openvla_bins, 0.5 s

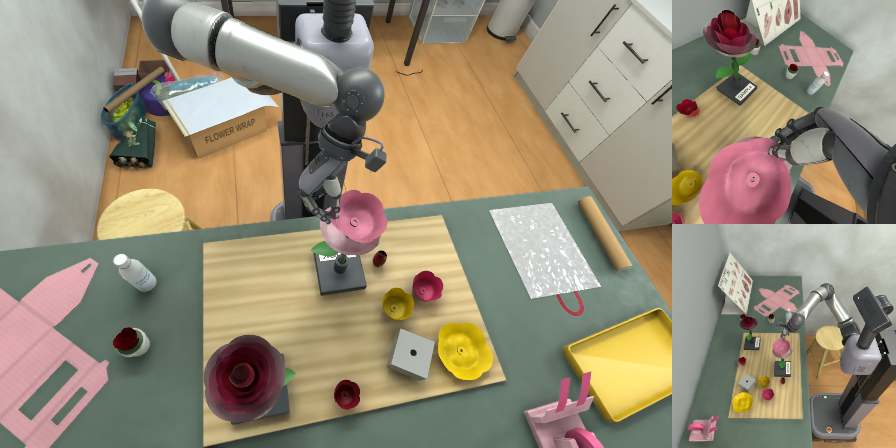R -10 -17 577, 29 69 66, -95 28 13, 0, tips 13 33 105, 21 45 105, 7 43 106, -8 36 48. Base. Camera 1713, 10 -49 -86

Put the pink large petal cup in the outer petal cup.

121 131 137 111 160 111 1 128 128 128 128 128 128 128 128 128 128 128 128 128 128 128
